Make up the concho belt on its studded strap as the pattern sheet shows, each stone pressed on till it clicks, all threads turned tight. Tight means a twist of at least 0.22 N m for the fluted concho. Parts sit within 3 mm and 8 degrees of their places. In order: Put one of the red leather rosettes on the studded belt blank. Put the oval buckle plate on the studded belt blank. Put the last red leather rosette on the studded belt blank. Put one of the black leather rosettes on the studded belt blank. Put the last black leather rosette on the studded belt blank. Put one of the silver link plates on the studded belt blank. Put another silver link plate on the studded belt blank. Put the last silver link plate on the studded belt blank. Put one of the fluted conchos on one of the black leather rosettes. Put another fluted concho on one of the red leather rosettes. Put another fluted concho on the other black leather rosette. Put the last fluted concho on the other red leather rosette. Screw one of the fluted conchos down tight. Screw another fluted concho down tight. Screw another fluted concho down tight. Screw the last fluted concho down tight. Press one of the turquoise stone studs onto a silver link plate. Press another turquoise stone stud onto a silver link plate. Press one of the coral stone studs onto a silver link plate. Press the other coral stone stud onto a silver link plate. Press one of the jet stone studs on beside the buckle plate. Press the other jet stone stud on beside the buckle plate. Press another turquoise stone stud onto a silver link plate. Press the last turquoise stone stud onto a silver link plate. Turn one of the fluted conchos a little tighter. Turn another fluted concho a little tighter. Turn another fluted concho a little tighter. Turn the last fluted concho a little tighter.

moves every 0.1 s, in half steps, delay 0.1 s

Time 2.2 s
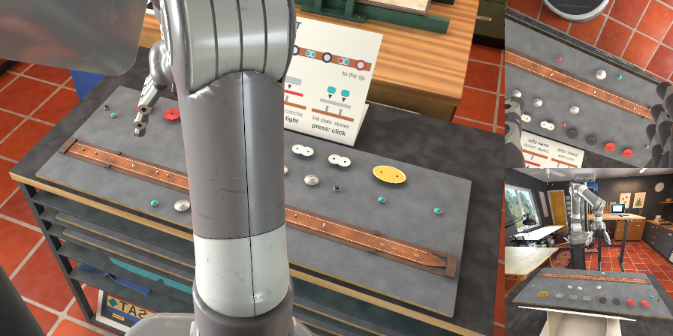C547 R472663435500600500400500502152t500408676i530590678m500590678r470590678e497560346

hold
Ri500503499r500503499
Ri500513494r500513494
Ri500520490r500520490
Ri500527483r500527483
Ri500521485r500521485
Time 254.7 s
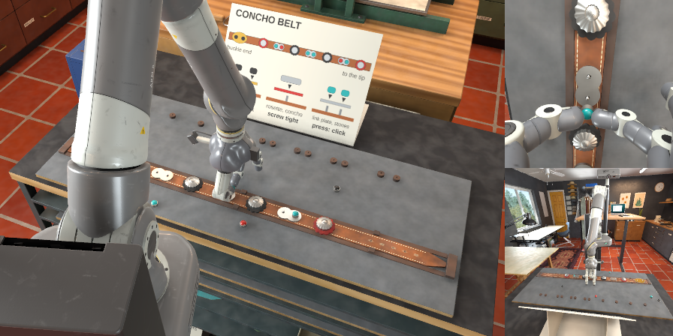C547 R490732451500600500537500593007t500482658i530595677m500513660r470595676e463575414

R492514504
R496512502
R498510499
R501510498
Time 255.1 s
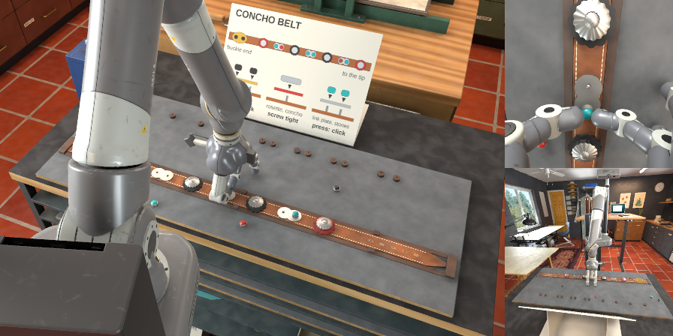C547 R489734452500600500537500593007t500482658i530595677m500513660r470595676e462576417

R501512498
R500508500
hold
R500502500500500500500
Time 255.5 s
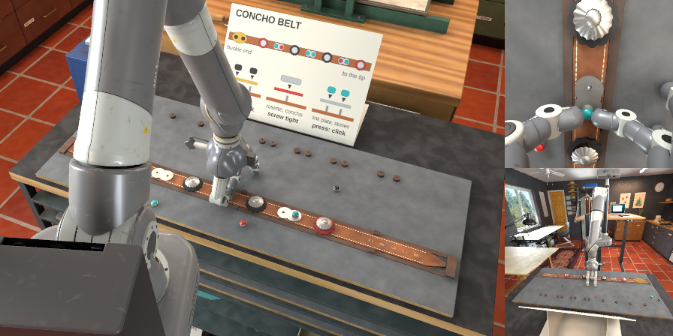C547 R489736451500600500537500593007t500482658i530595676m500513660r470595676e463577418

hold
R500504500
R500508500
R500512500
R500514500
R500518500
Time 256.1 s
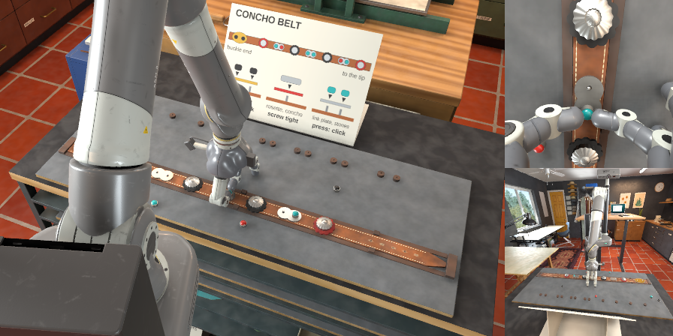C547 R489736451500600501537499593008t500482658i530595676m500513660r470595676e464578418

R500520500
R500520500
hold
hold
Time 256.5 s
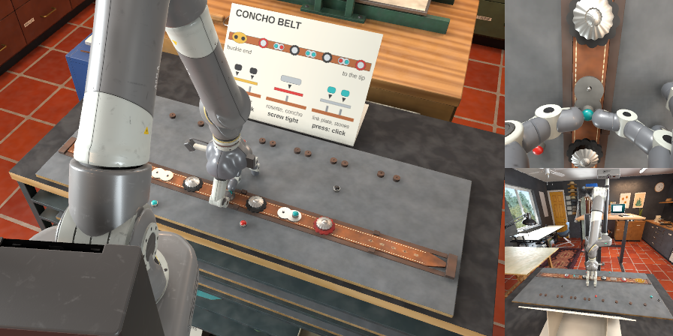C547 R489737451500600502537498593008t500482657i530595676m500514659r470595676e464578418

R500510500t500503499m500494498
R500504500t500500501i500500501m500499500
R500502500t500498500i500501500m500501500
R500500500t500497500i500499500m500503500
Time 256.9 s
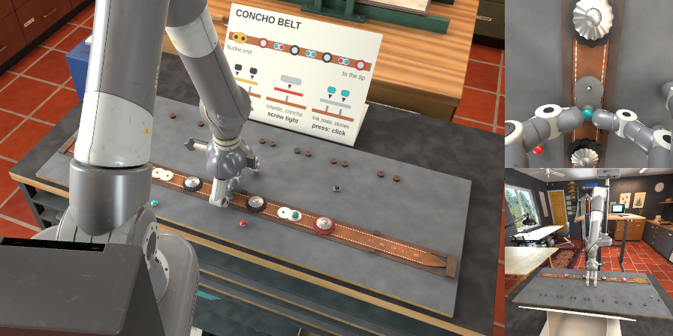C547 R489737451500600502537498593008t500482658i530596677m500513660r470595676e464577417

R500494500t500495500i500501499m500505500
R500488500t500495500i500508496m500507500r500506497
R499478502i500517490m500506500r500519489
R501470503498498499500i500521487r500520488
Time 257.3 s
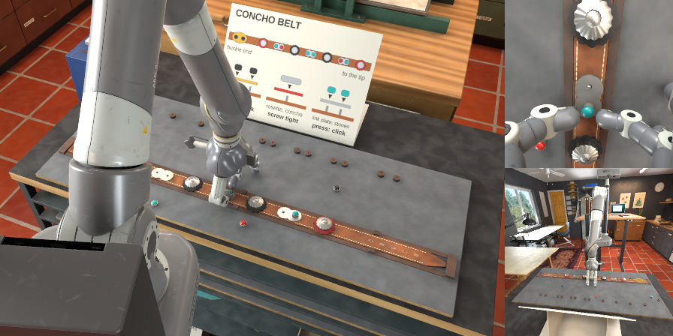C547 R489735451500600501537499593019t500477658i530601674m500519659r470598674e463577417

R503460514500486500500i500518487r500519488
R504456529500472500500i500512491r500513491
R508462549498454499500m500501501r500508494
R511472567497438501500i500505496
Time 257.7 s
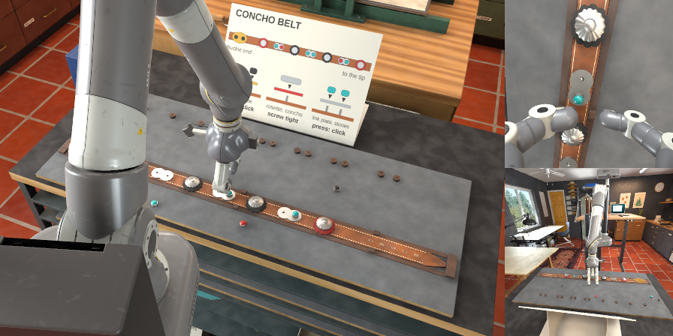C547 R490726456500600501522499598023t500476657i530620662m500522660r470622659e461573412

R513484588499430502500i500505496r500502498
R518496603500426500500i500503497
R516500609500424500500
R515502608500424500500i500502498r500503498
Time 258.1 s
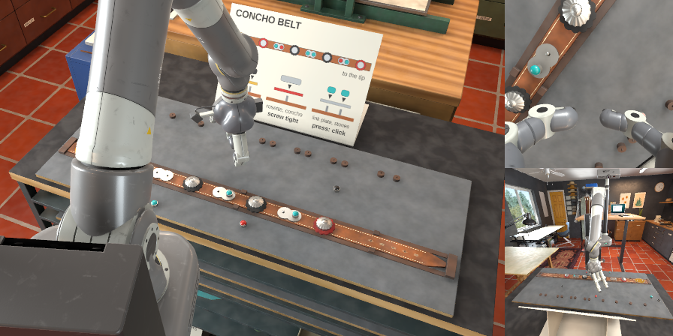C547 R493723476500600500467500595023t500476657i530623659m500523660r470623659e465577417

R515512594503428499500i500504496e527548542
R514524577503432499500r500502498
R510534554503448499500
R506538538503466499500
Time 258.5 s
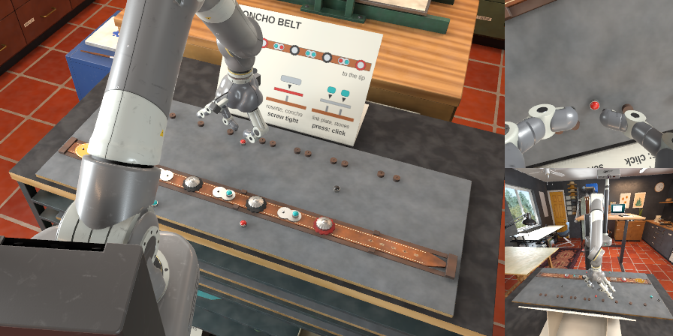C547 R495726495500600499424500564023t500476657i530622659m500523660r470625656e472588427

R502526518502482501500
hold
hold
hold
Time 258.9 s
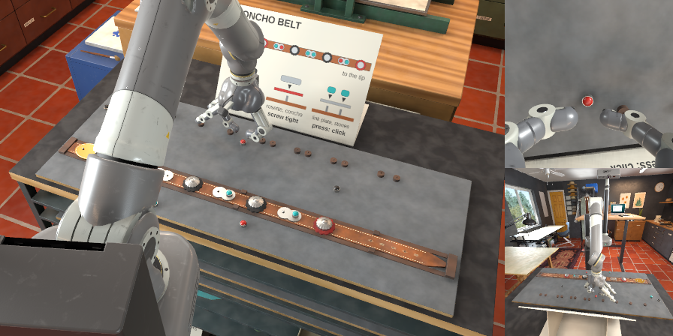C547 R496731499500600500416500555023t500476657i530622659m500523660r470625656e475594431

R500514500
R499528502501500498500
R498532499
R498528499
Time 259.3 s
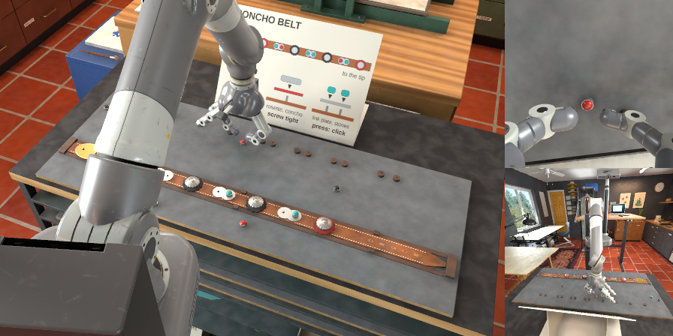C547 R496735499500600500417500555023t500476657i530622659m500523660r470625656e475595432

R500520500
R500514500
hold
hold
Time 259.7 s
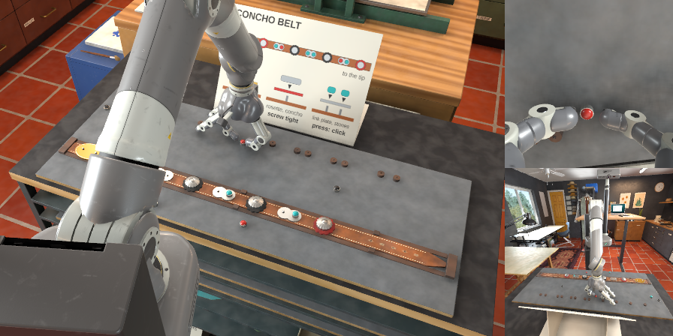C547 R496739499500600500417500555023t500476657i530622659m500523660r470625656e476598433

hold
Rt500505501i500503498m500495500
hold
Rm500495499
Rt500504500m500495500
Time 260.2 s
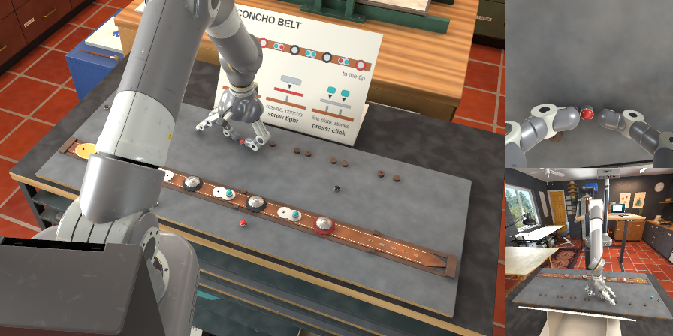C547 R496739499500600500417500555017t500478658i530623658m500519660r470625656e476598433

Rm500495500
Rt500504499m500495500
Rt500504499m500495500
Rt500500499m500499499
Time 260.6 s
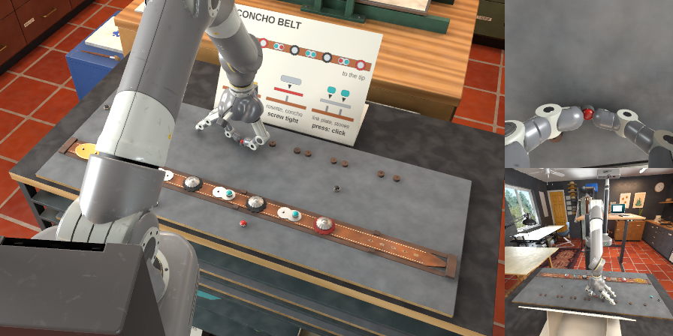C547 R496739499500600500417500555008t500482658i530624657m500514661r470625656e476598433

Rt500501498i500498502m500496497r500497502
Rt500502498i500494506m500495497r500493506
R500498500t500504498i500493506m500494497r500493506
R500494500i500492506r500492506
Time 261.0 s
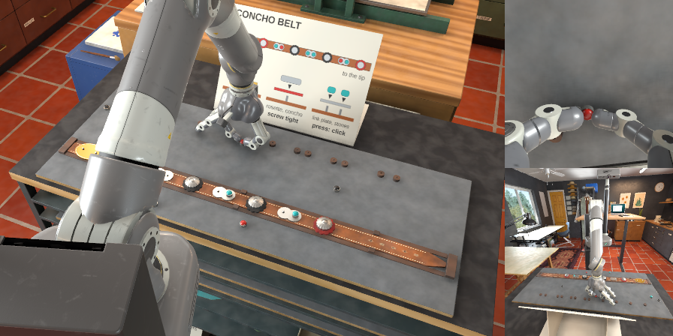C547 R496739499500600500417500555008t500482658i530621660m500513660r470621660e476598433

R500490500t500505498i500493505m500493497r500492506
R500484500t500505497i500492506m500492496r500492506
R500478500t500506497i500492505m500491496r500492505
R500472500i500492505m500490495r500492505
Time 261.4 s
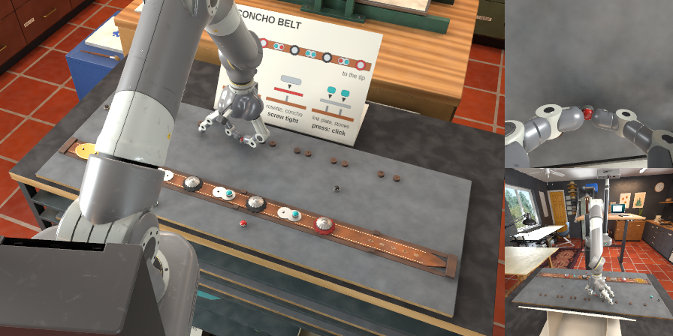C547 R496736499500600501417500555007t500482658i530612667m500513660r470611667e475597433

R493466496500508500500i500492505r500492505
R481462485500520500500i500492505r500492505
R463462473500536500500i500493504r500493504
R444470461499554502500
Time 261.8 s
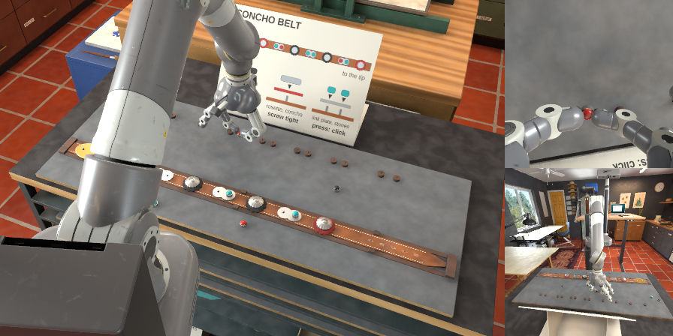C547 R493728497500600501423500564007t500482658i530602673m500513660r470601673e473591429

R427484447499566502500
R410494433497574501500t500507496i500498501r500497501
R400498426498576499500
R397500424500576500500
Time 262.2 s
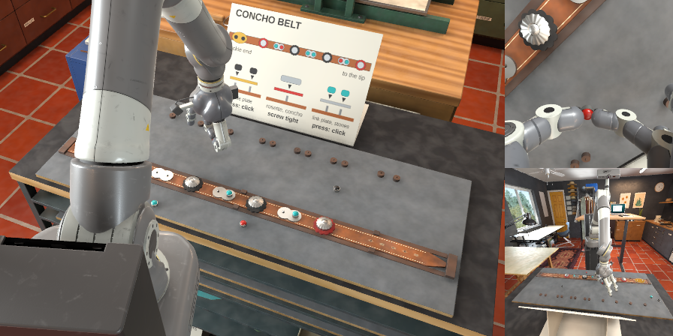C547 R476725484500600500465500594007t500482658i530598675m500513660r470597676e460582423

R405504430499574502500i500498500r500498501
R422512441497570501500
R441520456497558501500i500498501e442498493
R455528470499542502500
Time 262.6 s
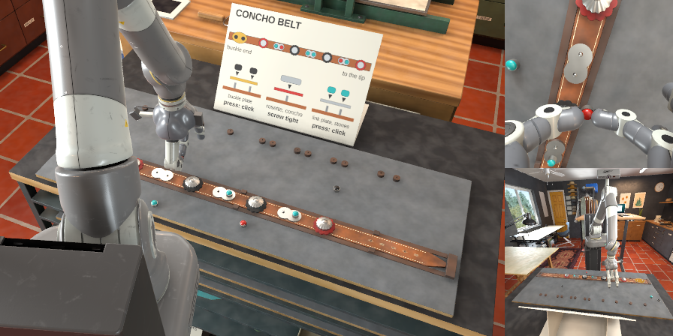C547 R457727470500600500519500598007t500482658i530596676m500513660r470595676e444576416

R473524482499526502500
R491512492
hold
hold
